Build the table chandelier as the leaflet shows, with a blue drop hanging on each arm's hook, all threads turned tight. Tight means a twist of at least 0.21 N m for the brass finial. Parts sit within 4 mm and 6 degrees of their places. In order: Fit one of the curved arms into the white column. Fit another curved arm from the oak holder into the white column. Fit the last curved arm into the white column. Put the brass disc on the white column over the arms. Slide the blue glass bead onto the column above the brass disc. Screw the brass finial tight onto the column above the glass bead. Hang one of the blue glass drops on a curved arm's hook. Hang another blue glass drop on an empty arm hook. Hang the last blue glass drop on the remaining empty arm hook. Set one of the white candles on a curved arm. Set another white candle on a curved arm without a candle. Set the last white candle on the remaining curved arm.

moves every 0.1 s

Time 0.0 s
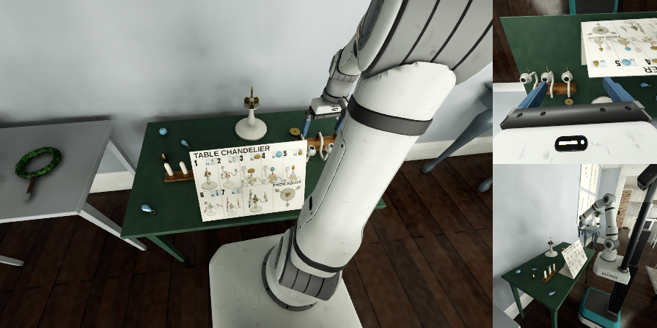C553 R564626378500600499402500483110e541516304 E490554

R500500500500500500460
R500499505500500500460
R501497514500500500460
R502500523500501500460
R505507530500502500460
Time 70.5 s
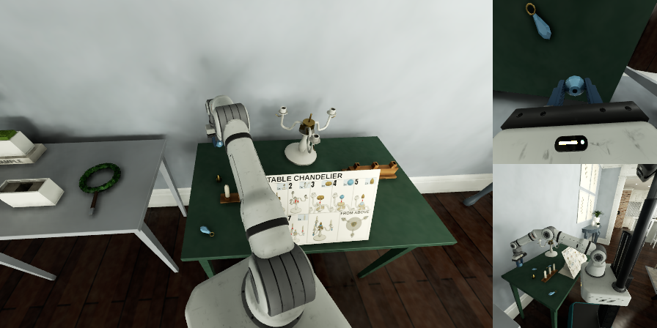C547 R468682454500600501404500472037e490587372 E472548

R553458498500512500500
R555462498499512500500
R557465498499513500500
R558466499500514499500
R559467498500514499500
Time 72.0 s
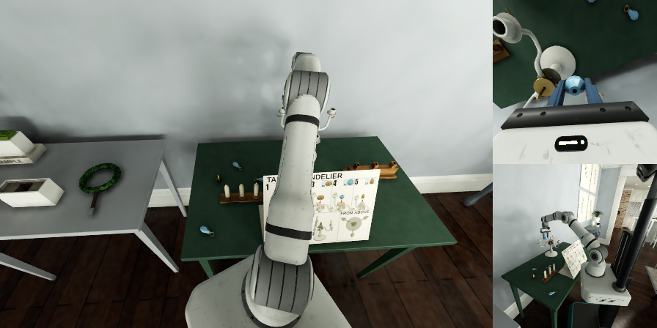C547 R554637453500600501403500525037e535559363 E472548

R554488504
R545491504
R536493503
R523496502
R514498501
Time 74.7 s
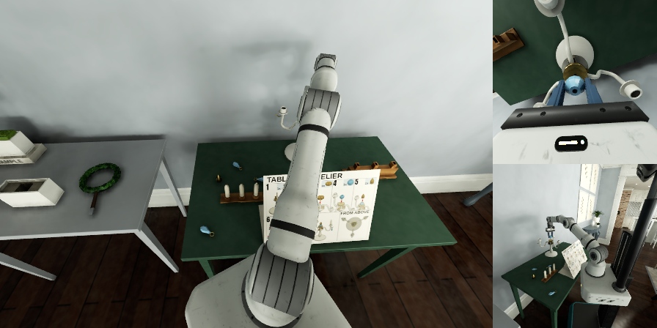C547 R577639455500600501403500525037e548573367 E472548

R501506500
R501505500
R501505500
R501505500
R501505500
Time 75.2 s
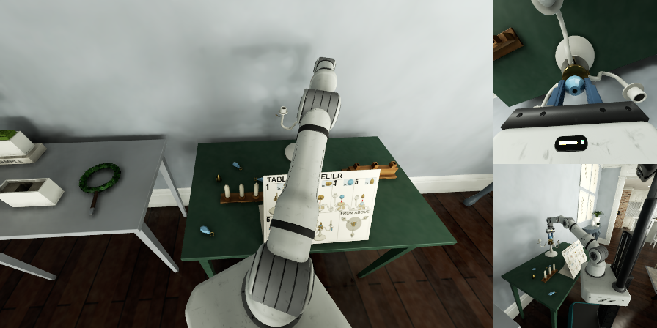C547 R577642455500600501403500525037e548573367 E472548

R501505500
R501506500
R501506500
R501505500
R501504500
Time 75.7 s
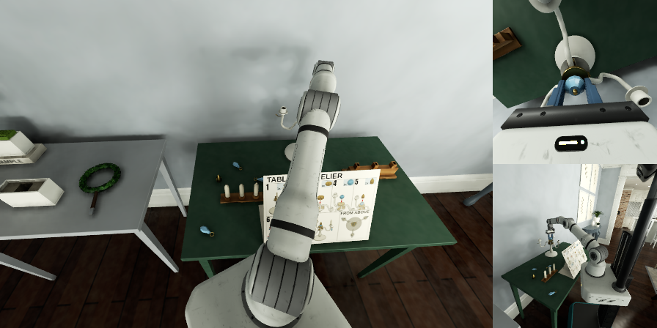C547 R577645455500600501403500525037e548574367 E472548

R501503500
R501502500
R501501500500500500519
R501500500
hold
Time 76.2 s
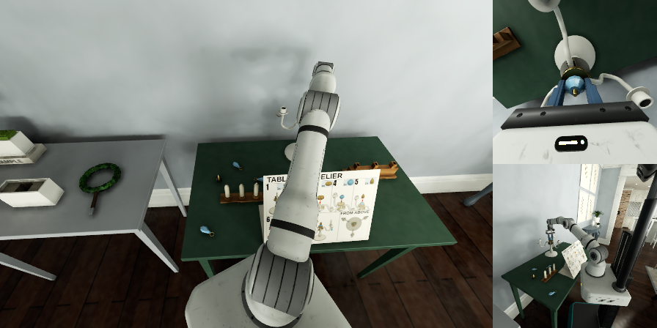C547 R577646455500600501403500525037e548574367 E472548

hold
hold
hold
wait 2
R500490499
R499481499500500500490
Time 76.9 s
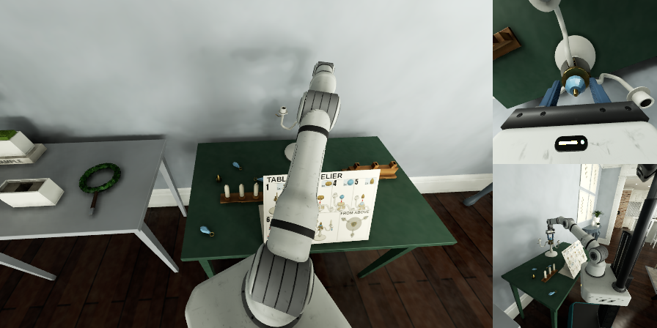C547 R577645455500600501403500525056e548574367 E472548

R498474496
R494475490
R484477477
R472480463
R459488456500499500500
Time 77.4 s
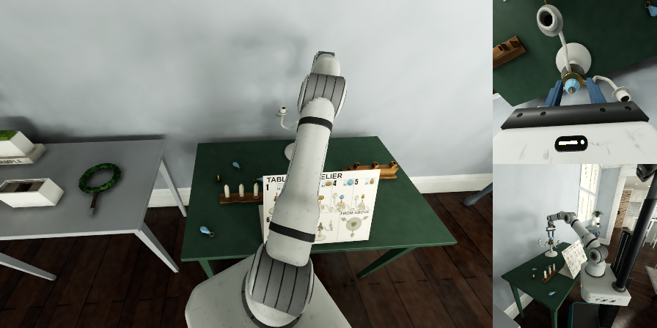C547 R573635449500600501403500525046e543557359 E472548

R450499456500497500500
R443512463499494500500
R439519470499492500500
R438524477499490500500
R438528482499490501500
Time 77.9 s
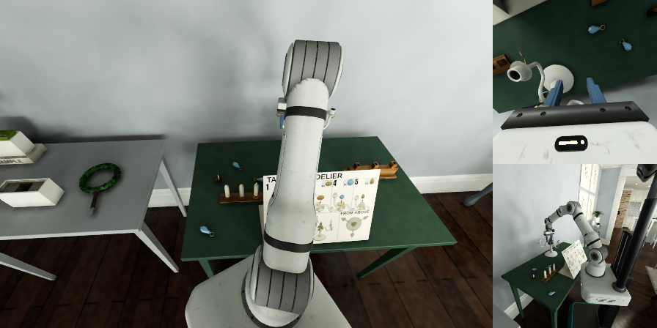C547 R543639430501600501401501514046e529539346 E472548

R439530484499490501500
R439531485499489501500
R439531484500489500500
R439532484500489500500
R440533484500492500500
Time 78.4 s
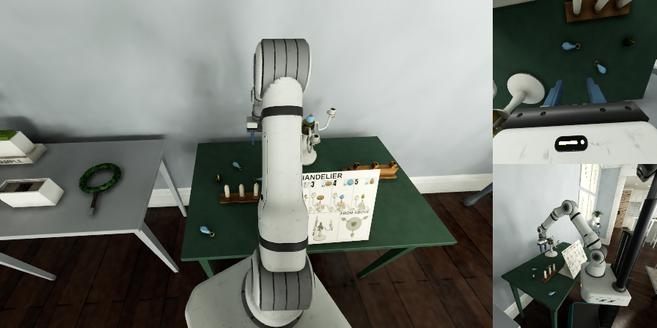C547 R515653422501600501400501497046e515539347 E472548

R440534483499494501500
R441534482
R442533482
R445532483
R450530485
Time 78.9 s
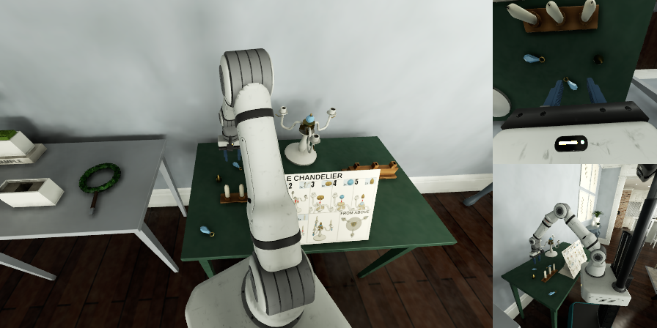C547 R483672413501600500400501490046e499545351 E472548

R458525487
R467520490
R478513493
R486508496
R493504498
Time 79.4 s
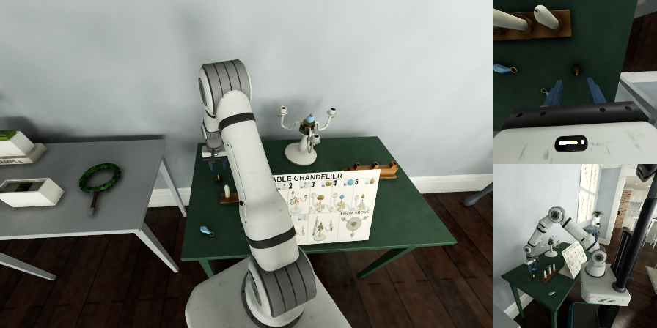C547 R468681408500600500400500490046e490550353 E472548

R496503498
hold
hold
hold
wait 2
R501510501500499500500
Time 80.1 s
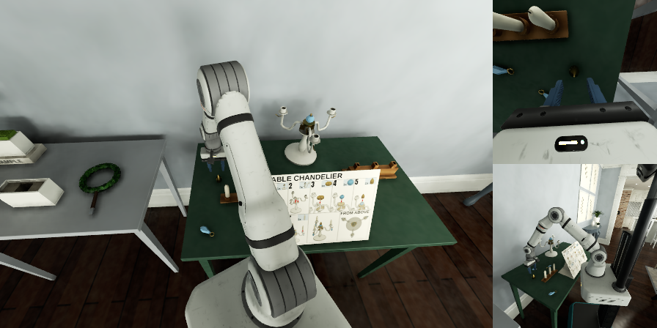C547 R467682408500600500400500490046e489551353 E472548

R501521501
R501531501
R501534501
R501532500
R500527500
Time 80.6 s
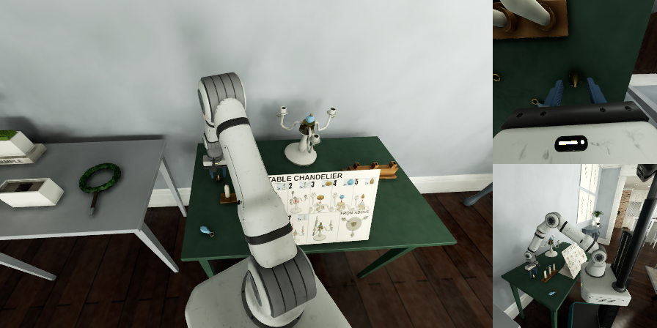C547 R467696408500600500401500489046e487560359 E472548

R500519500
R500513500
R500507500
hold
hold
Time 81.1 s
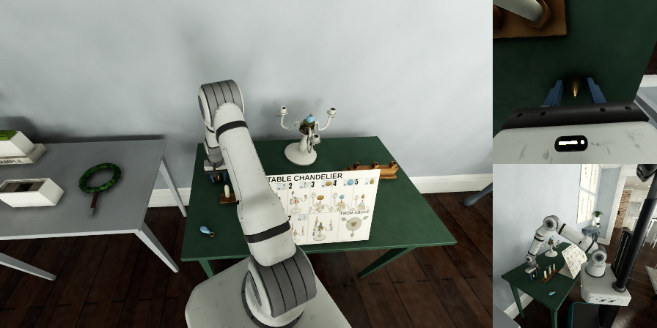C547 R467702408500600500401500489046e486565361 E472548

R500499500500500500476
hold
hold
hold
hold
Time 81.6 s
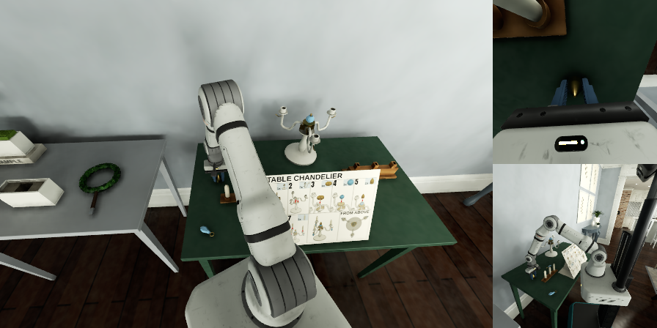C547 R467702408500600500401500489028e486565361 E472548

hold
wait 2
R500490500
R499478500
R495461501501497500500
R489450502500494500500
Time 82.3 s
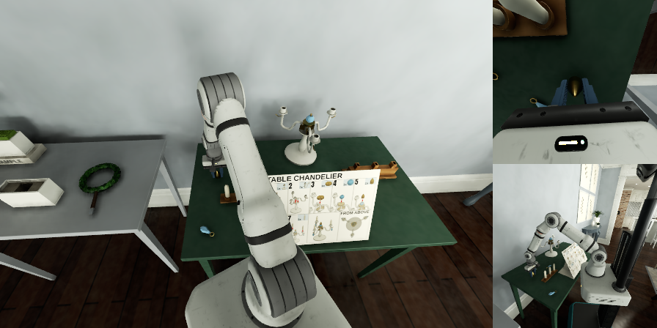C547 R466692408500600501401500487028e487559358 E472548

R482442505500489500500
R478439507500484500500
R476438508500479500500
R475438508500476500500
R475439508500474500500
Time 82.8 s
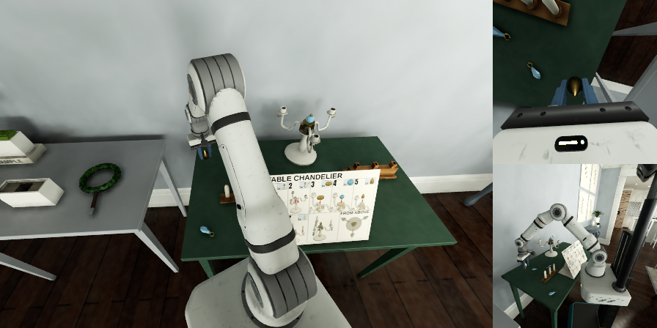C547 R454661412500600501410500456028e487546347 E472548

R475439508500473500500
R474438508500473499500
R475439507500475499500
R476444507500477500500
R479450506500481500500
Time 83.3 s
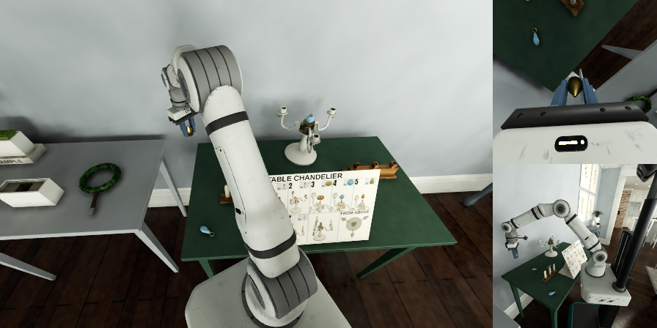C547 R442631416500600501438500422028e485540340 E472548

R483458505500485500500
R486466504500489500500
R490477503500492500500
R493485502500495500500
R497493501
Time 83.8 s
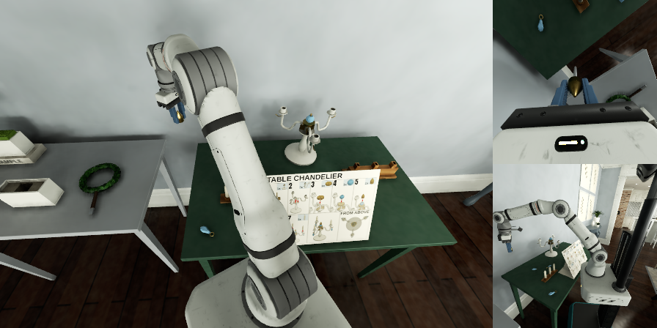C547 R436618418500600500451500413028e483540339 E472548

R499497500
hold
hold
hold
R500499500 B498500502
B493500506
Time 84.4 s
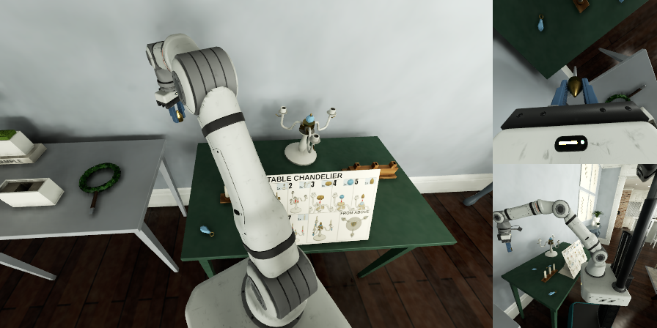C547 R436618418500600500451500413028e483541339 E472548

B485500514
B476499524
R500498497 B468499535
B460500542
B454500551
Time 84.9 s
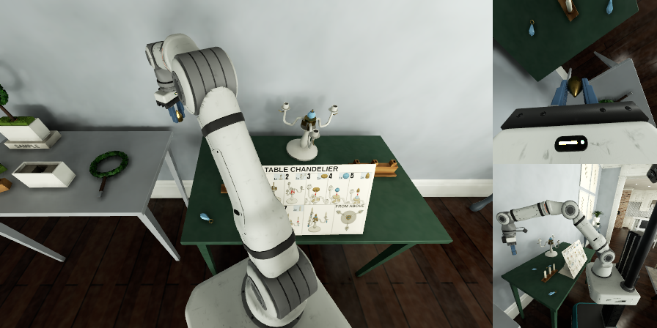C547 R436618418500600500451500413028e483541341 E472548

R500500499500499500500 B448500561
B443499570
R499500499 B438499579
B435498586
R500499499 B433498592
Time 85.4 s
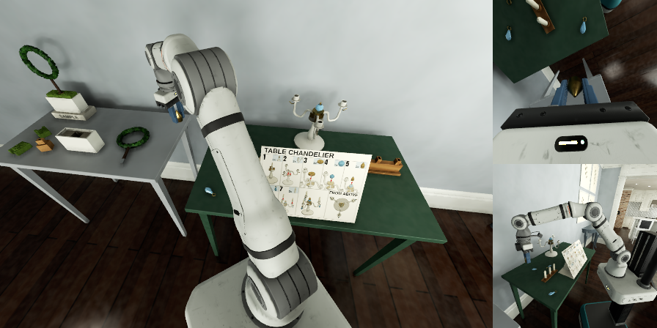C547 R435618418500600500452500412028e482541343 E472548

B433497597
B433496599
R500500500 B435496601
B438495599
B443495595
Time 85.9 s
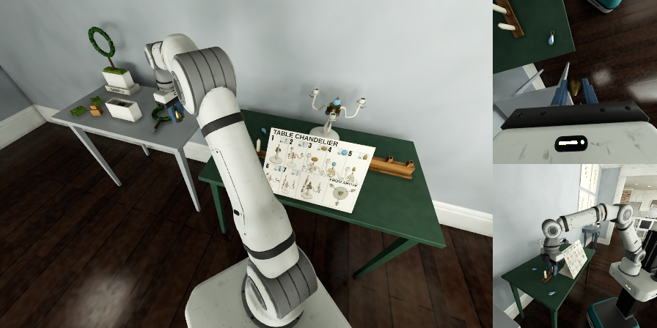C547 R435618417500600501452501412028e483540343 E472548

B447495591
B453495582
B460496575
R499502502 B466496567
B473496555
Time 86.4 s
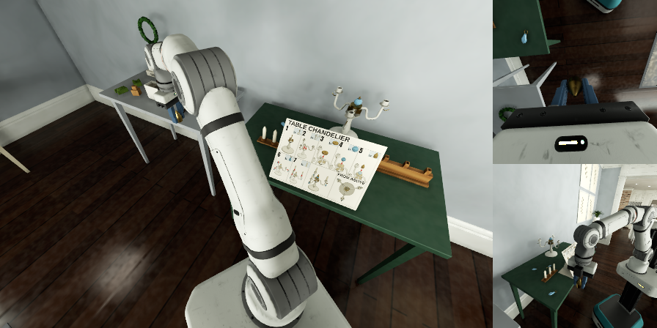C547 R435618418500600501452501412028e483541341 E472548

B481497541
R500500502 B490498530
B496497516
R502500502 B499498503
B499498488
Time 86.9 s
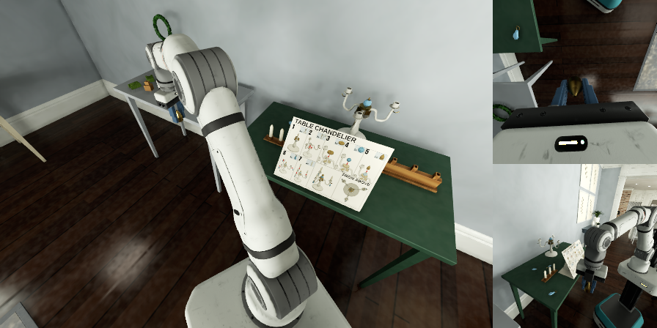C547 R436618418500600500452500412028e483541339 E472548

B499498473
R501499500500501500500 B499498455
R502500501 B499497440
R502500501 B499497427
R502499500 B500495417
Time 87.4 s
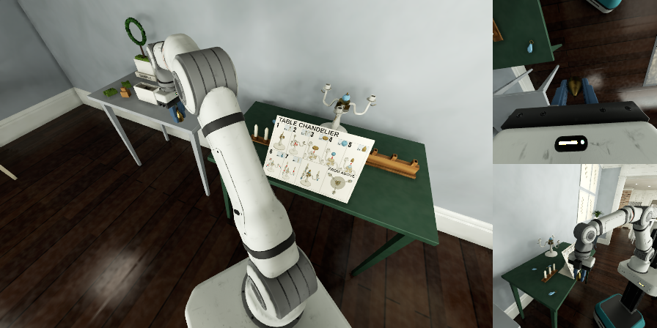C547 R436617418500600500451501413028e482541339 E472548

B501494408
B500493399
R501500500 B500491393
B500488390
B500485387
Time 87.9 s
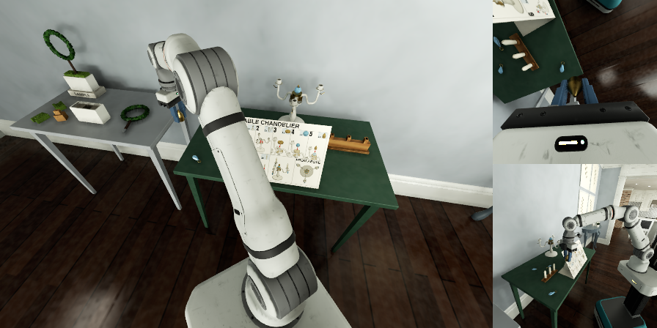C547 R437618418500600500451500413028e481541338 E472548

B500483384
B501480385
R501499500 B502476389
B501474397
B500471402
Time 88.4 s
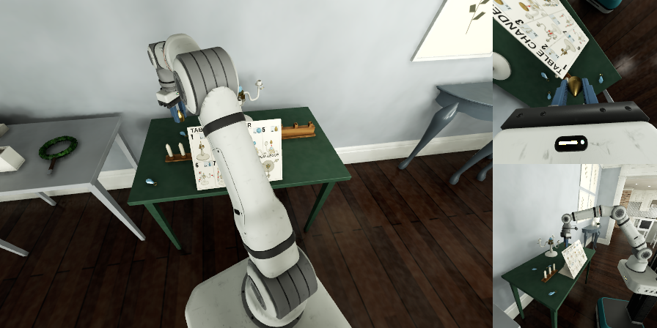C547 R437618419500600500451500413028e482541338 E472548

B501466414
B500463425
R499500500 B498461431
R499498498 B498458442
R499500500 B498455452
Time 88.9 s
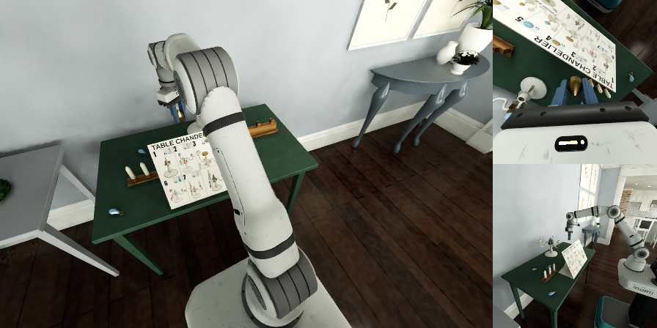C547 R437618418500600500451500413028e482541338 E472548

B497454460
B497452471
R499500499 B496451484
B496450487
B498450490
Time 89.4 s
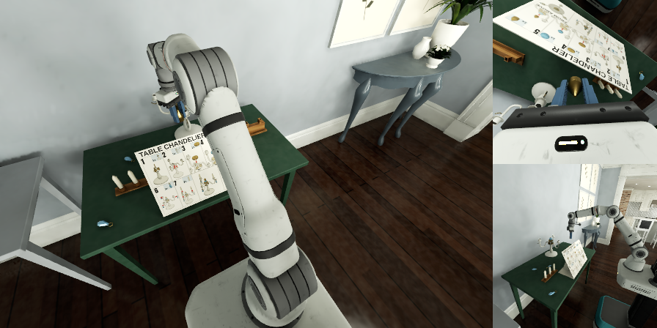C547 R436618418500600500451500413028e483541339 E472548

B503449490
R500500501 B511449496
R499501501 B518450508
B524450516
B530450518
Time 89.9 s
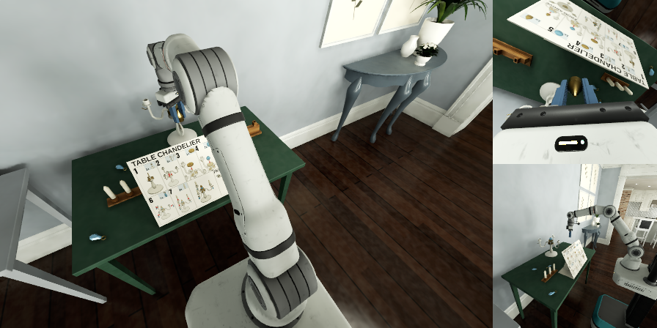C547 R436618418500600500451500413028e484541338 E472548

R500499500 B535451519
B539451519
B543452519
B547453519
B550453519
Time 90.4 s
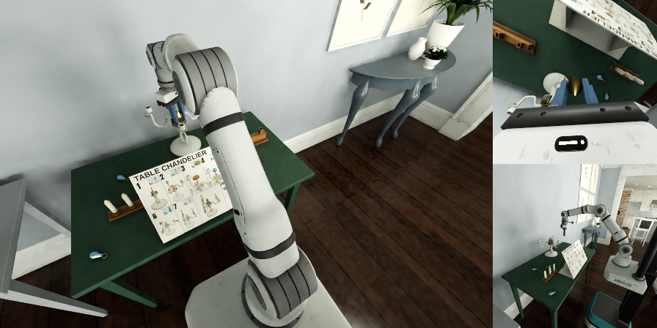C547 R436618418500600500451500413028e484541337 E472548

B552454520
B553455520
B553455520
B552456520
B551457520
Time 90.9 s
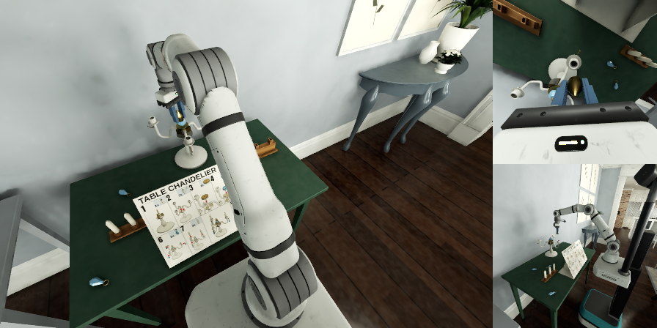C547 R436618418500600500451500413028e483541339 E472548

B549457520
B546458520
B542459520
B538459521
B534459521
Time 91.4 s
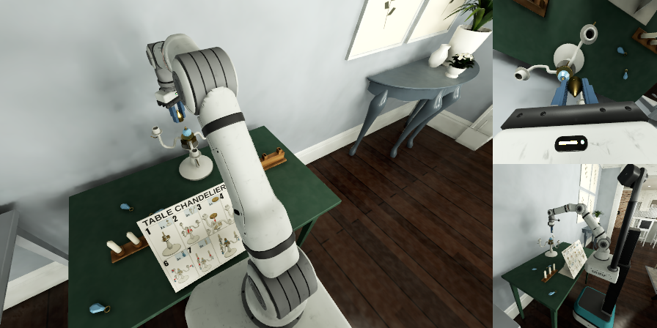C547 R436618418500600500451500413028e484541338 E472548

R500499499 B528460521
B522460521
B517460521
B511460521
hold
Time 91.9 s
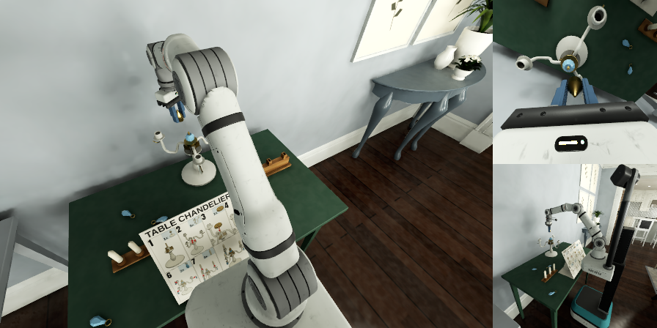C548 R436618418500600500451500413028e484541339 E472548

hold
hold
hold
R500500501 B500500500 E501500
E514501
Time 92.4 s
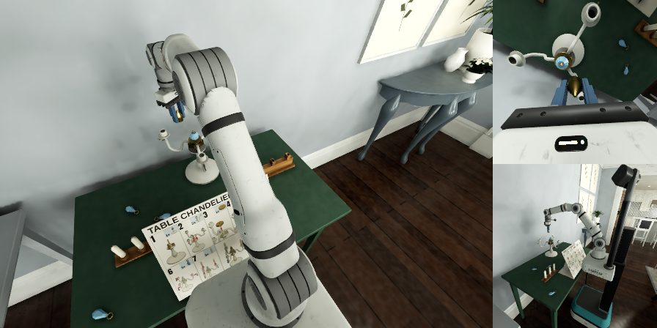C547 R436618418500600500451500413028e483541339 E472548

E541504
E577507
E607510
E623512
E619512
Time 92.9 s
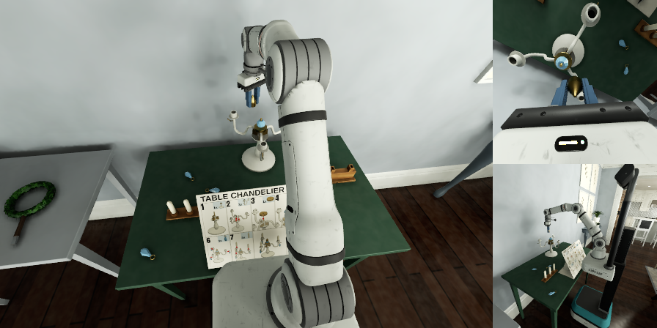C549 R507617429500600500423500436028e523540339 E493550

E596509
E561506
hold
hold
hold
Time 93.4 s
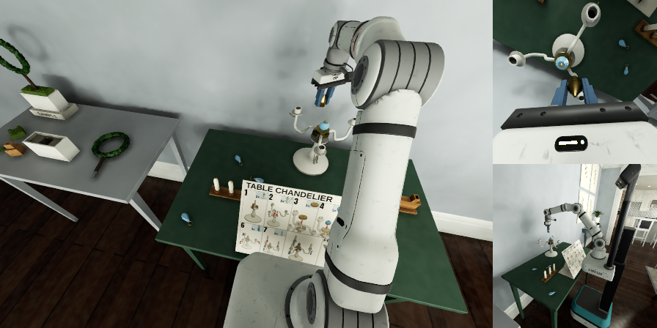C551 R572616416500600500406500466028e557539326 E513552

hold
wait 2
R504506499
R510512498
R516521497
R519526497
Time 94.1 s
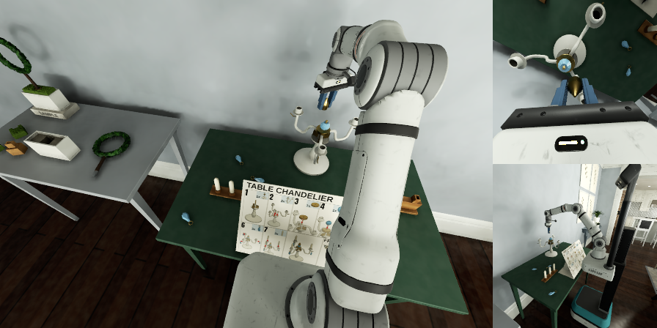C551 R576621416500600500406500466028e559540327 E513552

R518526499
R515521500
R510514500
R506509500
R503504500
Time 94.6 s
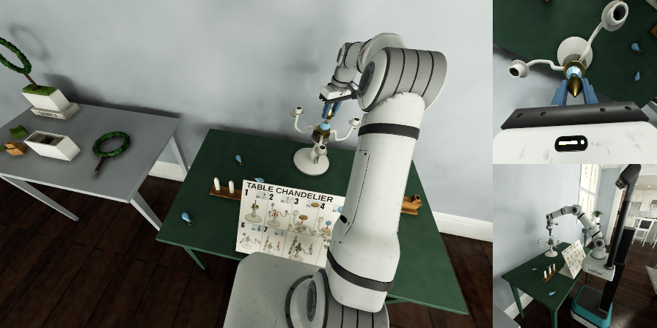C551 R582631415500600500406500466028e562543329 E513552

R502502500
hold
hold
R500500500
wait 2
R500499500
hold
R500500500
R500502499
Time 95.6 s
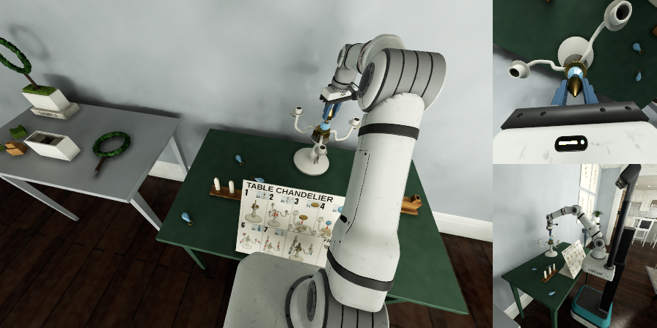C551 R583632416500600500406500466028e562544329 E513552

R499503499
R499504499
R499504499
R500504499
R500504500
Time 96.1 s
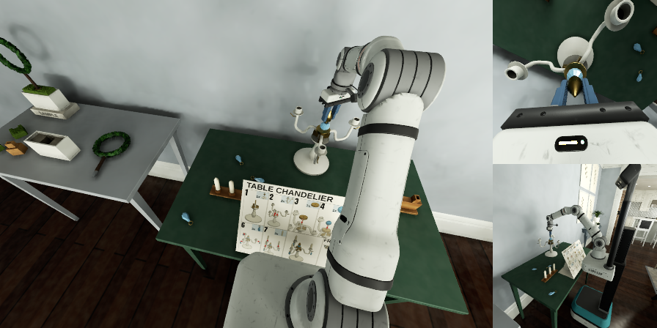C551 R583634415500600500406500466028e562544329 E513552

R500504500
R500504500
R500503499
R500503499
R500502500
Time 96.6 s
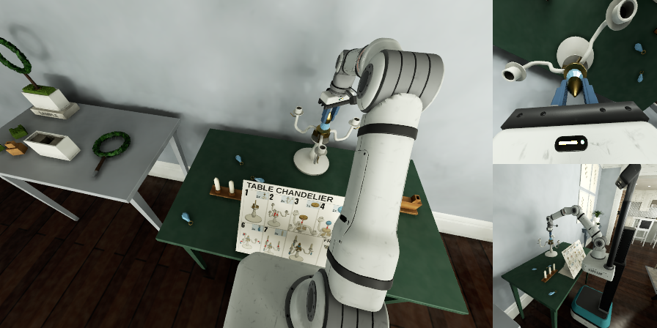C551 R583636415500600500406500466028e562545330 E513552

R500501500
hold
hold
R500500499500522501500
R500500499500543501500
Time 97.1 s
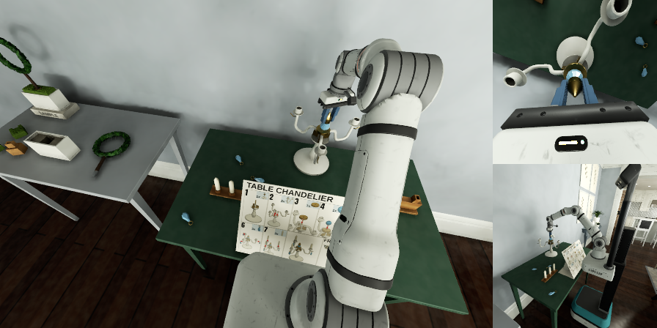C551 R583636415500600500401500484028e563545330 E513552

R500500499500554501500
R500500500500555501500
R500500500500556501500
R500500500500555501500
R500499500500555501500
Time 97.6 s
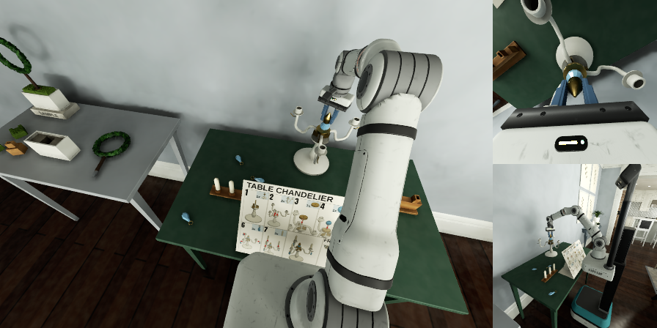C551 R583636415500600500430500571028e563545330 E513552

R500499499500555501500
R501499499501556501500
R501499499501556501500
R501499499500555501500
R501499499500555501500
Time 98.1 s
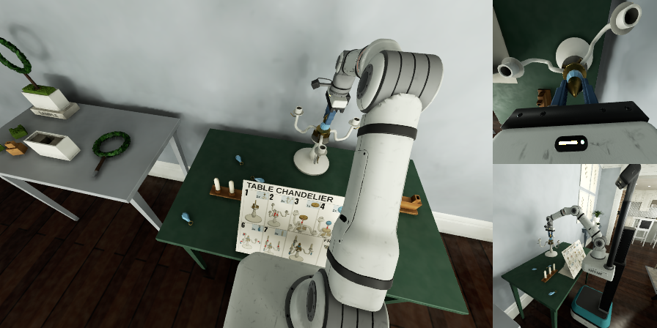C551 R583636415499600500518500598028e563545330 E513552

R501499499500555500500
R501499499500556500500
R501499499500555500500
R501499499500555500500
R500499499500555500500
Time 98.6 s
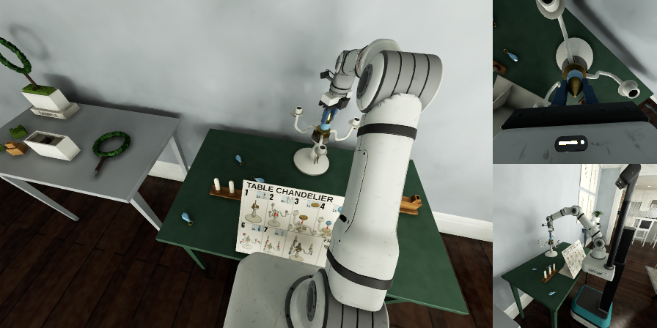C551 R583636415500600500591500542027e563545330 E513552

R500499499500552501500
R500499499500534501500
R500499499500515500500
R500499499500503500500
hold
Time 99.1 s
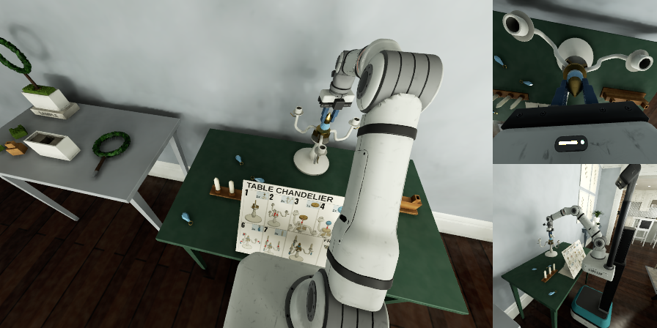C551 R583636415500600500600500502027e563545330 E513552

hold
R500499499500499500510
R500499499500499500508
hold
R500500499500496500500
R500500500500477500500
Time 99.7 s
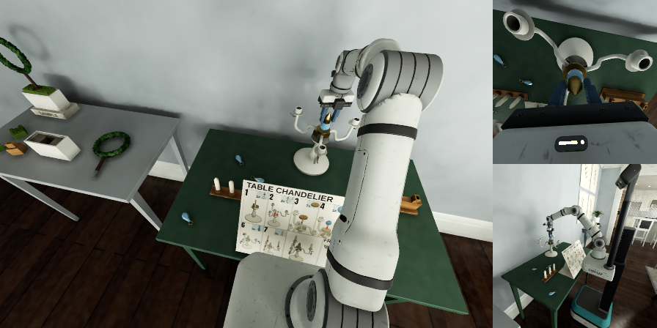C551 R583636415500600500600500505035e563545330 E513552

R500500500500456500500
R500500500500444499500
R500500500500441499500
R500499500500441499500
R500499500500441500500
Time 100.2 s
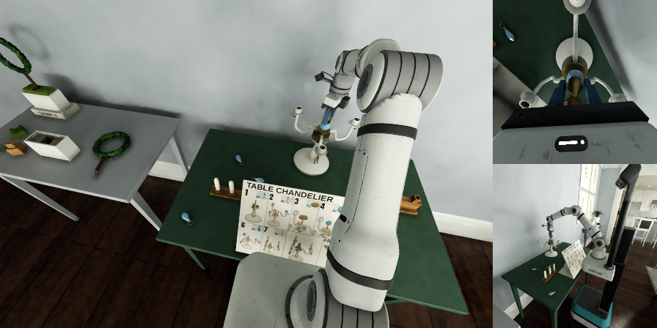C551 R583636415500600500559500581035e563545330 E513552

R500500499500441500500
R500500499500441499500
R500500500500441499500
R500499500500440499500
R500500500500440500500
